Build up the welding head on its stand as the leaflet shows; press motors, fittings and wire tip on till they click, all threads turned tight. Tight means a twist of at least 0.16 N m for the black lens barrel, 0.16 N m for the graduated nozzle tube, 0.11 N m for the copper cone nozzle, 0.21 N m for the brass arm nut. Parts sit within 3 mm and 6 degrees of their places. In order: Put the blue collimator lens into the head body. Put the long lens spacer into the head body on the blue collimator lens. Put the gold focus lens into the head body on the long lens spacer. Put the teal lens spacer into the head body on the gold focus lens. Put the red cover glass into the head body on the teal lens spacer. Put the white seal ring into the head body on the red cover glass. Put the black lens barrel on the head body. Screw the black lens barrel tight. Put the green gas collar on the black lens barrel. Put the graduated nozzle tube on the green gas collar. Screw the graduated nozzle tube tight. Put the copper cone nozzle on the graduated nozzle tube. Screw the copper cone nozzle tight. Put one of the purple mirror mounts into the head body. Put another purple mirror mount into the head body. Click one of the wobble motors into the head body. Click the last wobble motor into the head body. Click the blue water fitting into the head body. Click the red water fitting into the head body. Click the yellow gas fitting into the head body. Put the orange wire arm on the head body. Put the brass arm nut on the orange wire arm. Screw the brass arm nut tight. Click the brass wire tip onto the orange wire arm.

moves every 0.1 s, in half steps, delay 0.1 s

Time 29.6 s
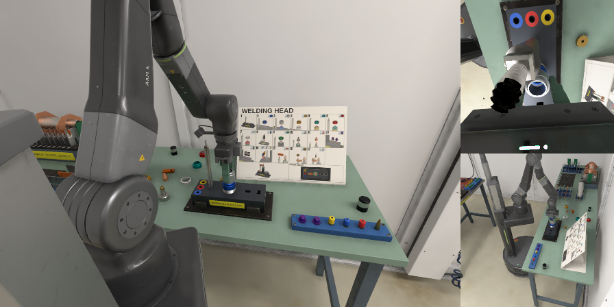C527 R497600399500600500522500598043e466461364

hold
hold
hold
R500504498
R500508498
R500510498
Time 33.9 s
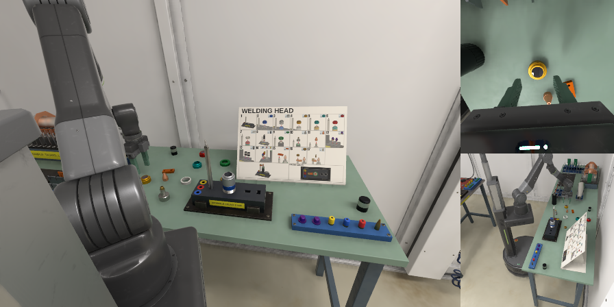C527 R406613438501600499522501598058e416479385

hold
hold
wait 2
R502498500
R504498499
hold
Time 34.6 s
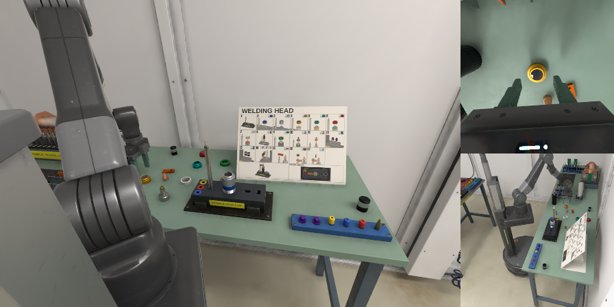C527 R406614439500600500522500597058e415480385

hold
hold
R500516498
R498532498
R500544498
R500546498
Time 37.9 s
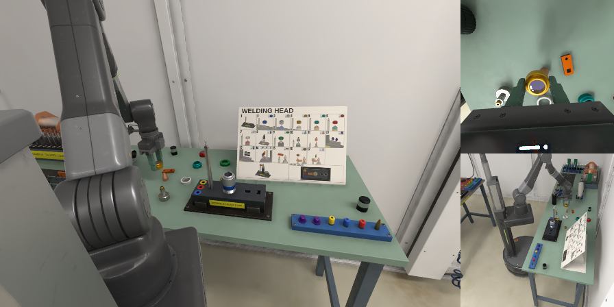C527 R426607435499600501518500598042e428473381

R593450484500496500500
R595454484500496500500
R597458484500496498500
R596460482500496498500
R596460480500496498500
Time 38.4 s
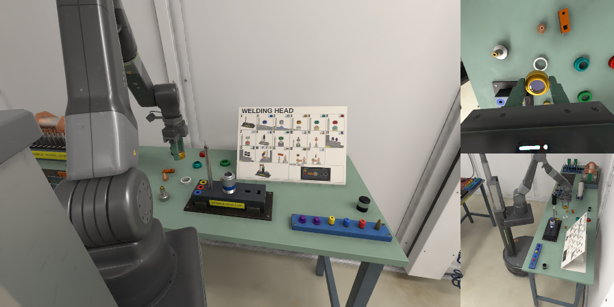C527 R452594431499600500514500599042e443464372

R596462480500496498500
R597464477
R596466471500498500500
R593468462
R583480445500504498500
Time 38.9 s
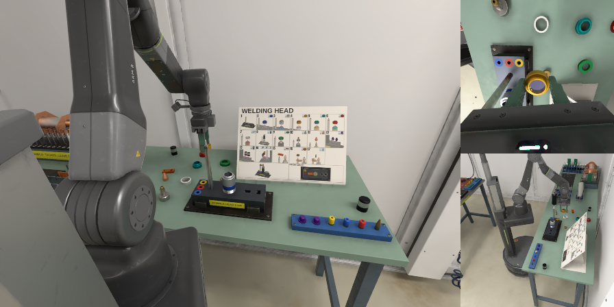C527 R479584424499600500511500599042e455460363

R570492430500508498500
R551510417500510498500
R532530412500512498500
R518546433500510498500
R509554460498506500500
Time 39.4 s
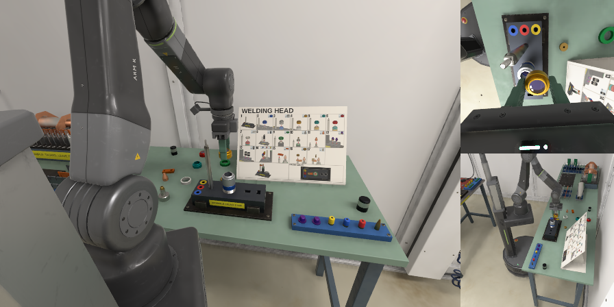C527 R496585404500600501519499598042e461456353

R504544481498504500500
R501528494
R498512498
hold
hold
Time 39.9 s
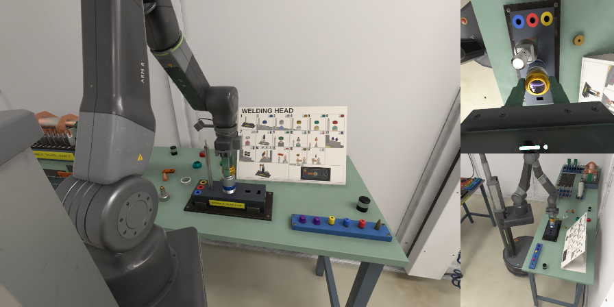C527 R497595399500600500522500598042e465459359

hold
hold
hold
R498500498
R496500499
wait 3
R500504498
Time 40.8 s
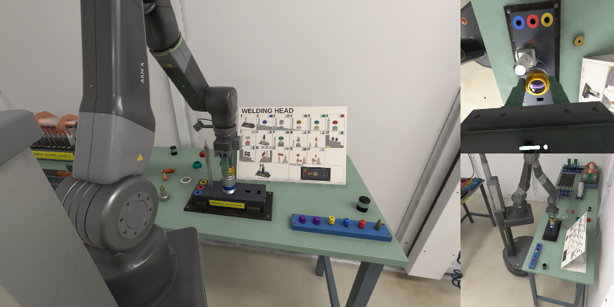C527 R497595399500600500522500598042e465459359

R500508498
R500510498
R500508498
R498508498
R498508498
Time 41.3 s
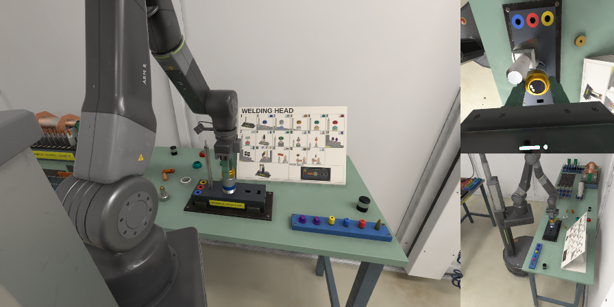C527 R497597399500600500522500598042e465460361

hold
hold
R500502498500500500511
hold
hold
hold
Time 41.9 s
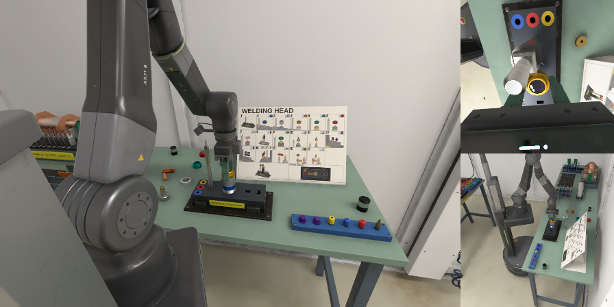C527 R497598398500600500522500598053e466460362

R498496500
R498484500
R500470498
R498454500
R496444509500500500505
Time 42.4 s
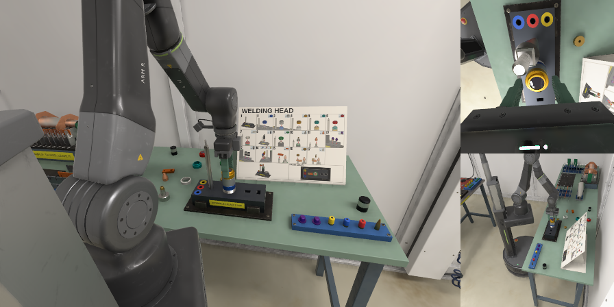C527 R497594399500600500522500598053e465459359

R491444536500498500500
R484452566500496500500
R476470586500494500500
R469490593
R458508591
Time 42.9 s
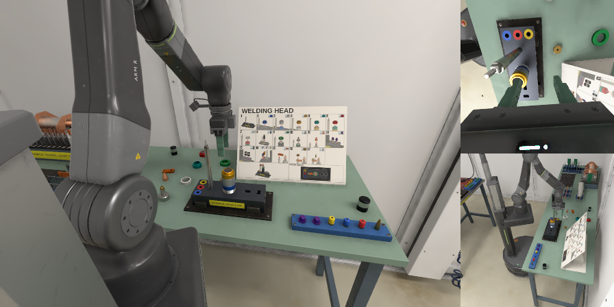C527 R493582415500600500519500598058e460457357

R451522585
R446534578
R443542574502502500500
R440544570502504500500
R440544569
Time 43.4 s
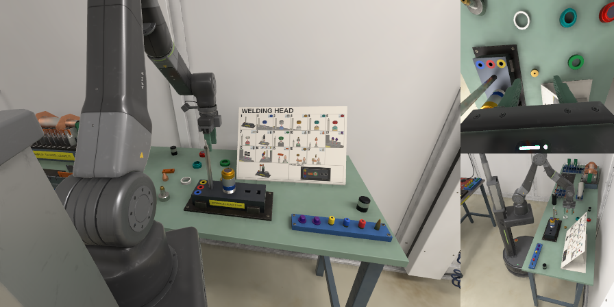C527 R479591438500600500520500598058e457466375

R442546568
R444548568502502502500
R443550566
R447550561500502500500
R456550549
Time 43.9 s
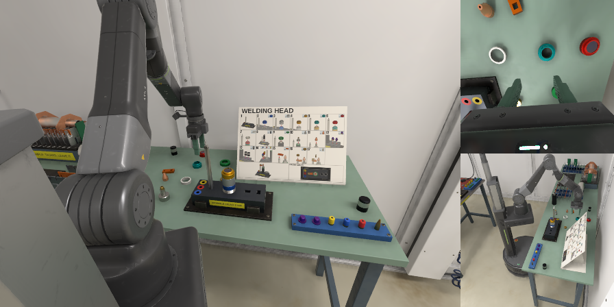C527 R464604458500600500522500598058e449479392

R470548534
R485536517
R493524505
R498510500
hold
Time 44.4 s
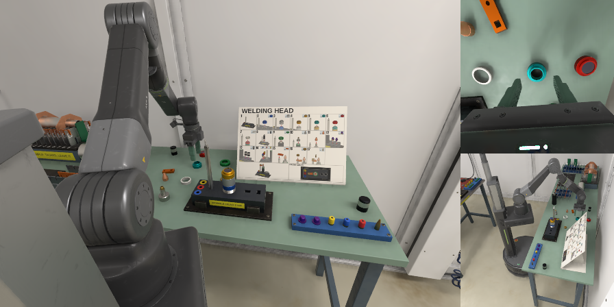C527 R458615465500600500522500598058e445489402

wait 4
R502498498
hold
hold
hold
R497514496
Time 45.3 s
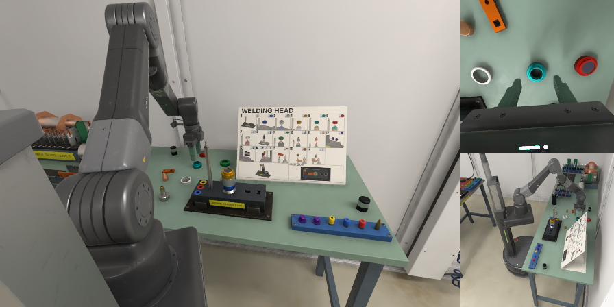C527 R459615465500600500522500598058e445489402

R497530496
R497542496
R498544498
R497534496
R500520498
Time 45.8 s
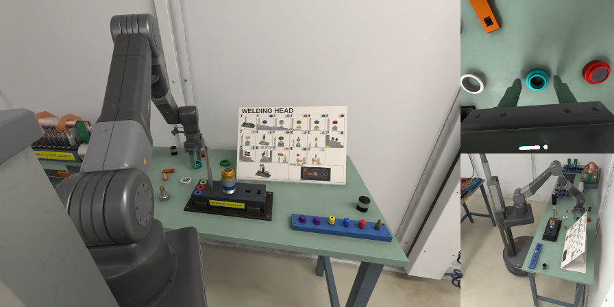C527 R458624464500600500522500598058e445494406

R500510498
hold
hold
R500498498502500500476
hold
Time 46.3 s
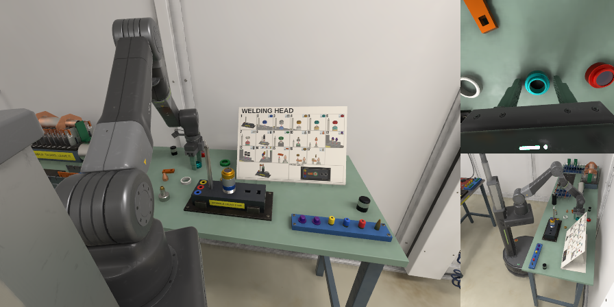C527 R458627464500600500522500598058e445496407

R500498498500500500500
hold
hold
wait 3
R500482498
R503462493
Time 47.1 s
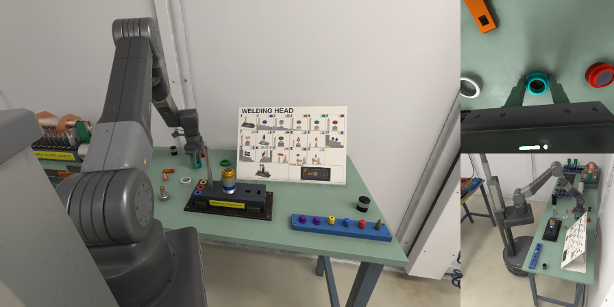C527 R458626464500600500522500598043e445496407

R518440476
R533428457
R544424443
R551430435
R554432431
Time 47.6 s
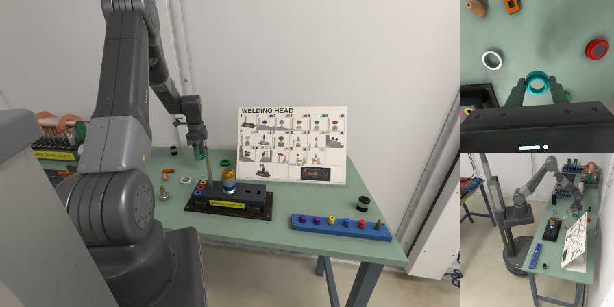C527 R466609454500600501522499598043e449482396

R556434428
R556436428
R555438426498498500500
R555440424
R554442422
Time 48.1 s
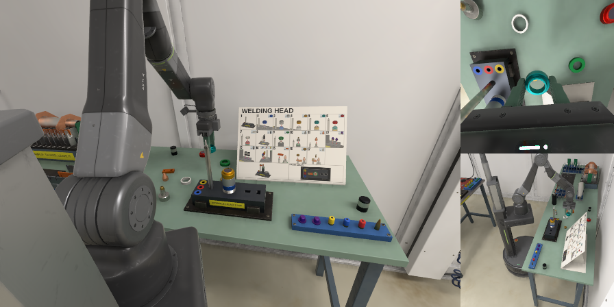C527 R481591434499600500521500598043e456467377

R554450418
R551462413
R543484406
R535506404500500498500
R525526416
